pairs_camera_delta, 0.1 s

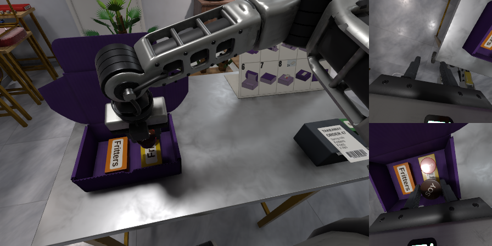R -97 32 411, -5 48 88, 98 -15 14, 48. L -386 121 265, 0 69 73, 96 -21 20, 50. Base. Camera 438, 0 -69 -73

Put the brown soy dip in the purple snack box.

R: position x=+0 y=+25 z=+27 rotation rx=+0.0 ry=-0.3 rz=-0.4 grip=-3 | L: position x=+0 y=+0 z=+0 | base forward=+0 left=+0 turn_left=+0.0
